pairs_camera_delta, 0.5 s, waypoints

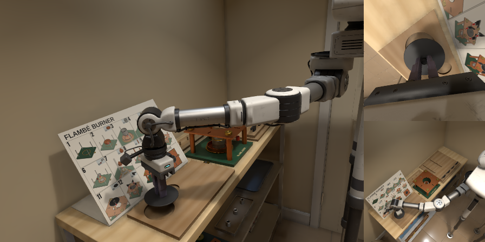R -63 211 725, 9 95 31, -61 -20 77, 15. Base. Camera 482, -10 -95 -31

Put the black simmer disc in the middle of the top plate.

position x=+87 y=-136 z=+117 rotation rx=+0.1 ry=+0.0 rz=+0.0 grip=-15
